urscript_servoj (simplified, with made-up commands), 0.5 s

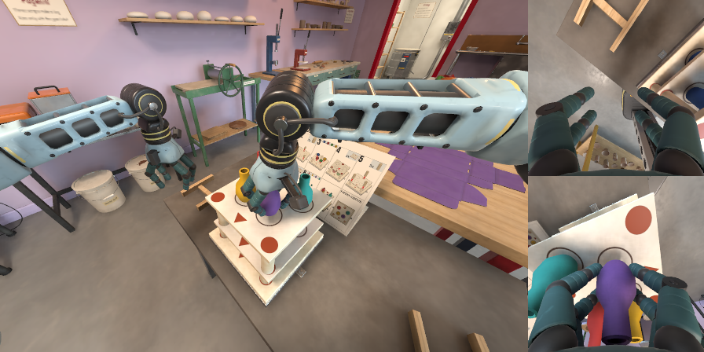R joints 123 19 -96 102 -67 81 142, 406 22 264, 17 9 -98, -50 87 0, 33, tips 19 -25 131, 19 24 130, -19 24 130, -19 -23 130. L joints 115 55 -104 91 -76 97 -56, 502 298 218, -1 0 -100, -1 -100 0, 56, tips 19 36 130, 19 -37 131, -19 -36 131, -19 36 131. Torso joints 623. Base. Camera 139 9 554, 77 7 -63, 9 -100 0
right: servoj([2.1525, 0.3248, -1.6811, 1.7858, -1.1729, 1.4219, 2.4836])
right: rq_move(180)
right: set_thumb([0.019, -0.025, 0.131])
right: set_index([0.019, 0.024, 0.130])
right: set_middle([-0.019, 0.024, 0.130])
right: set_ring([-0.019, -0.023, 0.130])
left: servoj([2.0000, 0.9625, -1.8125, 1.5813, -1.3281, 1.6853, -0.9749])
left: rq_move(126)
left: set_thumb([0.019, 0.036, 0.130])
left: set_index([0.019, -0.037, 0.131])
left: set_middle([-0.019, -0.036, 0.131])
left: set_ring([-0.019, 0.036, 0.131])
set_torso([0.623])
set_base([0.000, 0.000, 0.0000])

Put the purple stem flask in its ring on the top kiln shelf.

right: servoj([2.1256, 0.3266, -1.7091, 1.8182, -1.2098, 1.3816, 2.5040])
right: rq_move(181)
right: set_thumb([0.019, -0.026, 0.131])
right: set_index([0.019, 0.026, 0.130])
right: set_middle([-0.019, 0.026, 0.130])
left: servoj([2.0003, 0.9631, -1.8125, 1.5821, -1.3282, 1.6852, -0.9746])
left: rq_move(127)
left: set_middle([-0.019, -0.037, 0.131])
